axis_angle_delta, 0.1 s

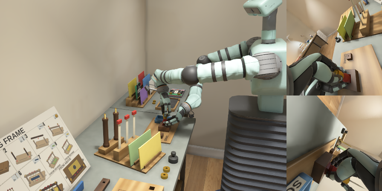R 490 129 50, 87 18 -46, -20 98 1, 19, tips 12 22 104, 17 54 106, 2 53 107. L 500 132 101, 0 0 -100, 65 -76 0, 14, tips 14 -24 106, 18 -50 107, 2 -51 108. Base. Camera 202 1491 695, 28 -90 -33, -96 -30 0

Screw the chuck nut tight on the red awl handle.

right position: 0.0 0.0 -0.4; rotation: -0.80 0.51 0.31 0.5; gripper: 0.4; thumb: 0.2 2.8 -1.0; index: 0.0 -1.2 -0.4; middle: 0.1 -1.4 -0.6
left position: 0.0 0.1 -0.2; rotation: 0.01 0.02 -1.00 3.3; gripper: 0.0; thumb: -0.1 -2.1 -0.7; index: -0.1 1.1 -0.3; middle: 0.1 1.2 -0.5
base: 0.0 0.0 0.0
